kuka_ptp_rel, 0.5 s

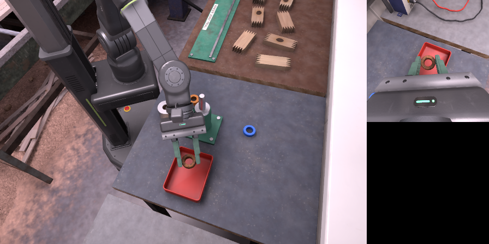R joints 66 30 102 -70 21 -89, 204 -574 98, -7 -69 -72, -99 10 0, 37. Torso joints 369. Camera 182 -814 674, 5 53 -85, 97 -24 -9

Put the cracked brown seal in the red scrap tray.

PTP_REL {A1 4.18, A2 5.38, A3 -2.03, A4 -9.67, A5 -3.08, A6 7.76}
GRIP(26.9)
